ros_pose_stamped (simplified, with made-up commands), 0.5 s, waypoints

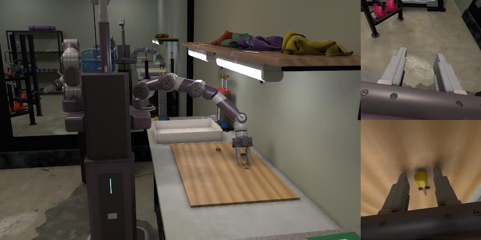R -257 -681 32, -41 1 -91, 0 -100 -1, 41. L 459 421 305, 23 85 -48, 96 -27 -1, 46. Base. Camera -1709 -128 662, 95 -15 -26, -15 -99 0
right_pose: {position: {x: -0.2572, y: -0.6812, z: 0.0319}, orientation: {x: -0.977, y: -0.001, z: 0.211, w: 0.004}}
right_gripper: {position: 0.0413}
left_pose: {position: {x: 0.4585, y: 0.4208, z: 0.3046}, orientation: {x: -0.687, y: -0.517, z: -0.403, w: 0.314}}
left_gripper: {position: 0.0465}
base: {forward: 0.0000, left: 0.0000, turn_left: 0.000}

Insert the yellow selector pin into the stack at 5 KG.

right_pose: {position: {x: -0.2568, y: -0.6812, z: 0.0314}, orientation: {x: -0.977, y: -0.001, z: 0.211, w: 0.004}}
right_gripper: {position: 0.0000}
left_pose: {position: {x: 0.4585, y: 0.4208, z: 0.3047}, orientation: {x: -0.687, y: -0.517, z: -0.403, w: 0.314}}
base: {forward: -0.0001, left: -0.0001, turn_left: 0.000}
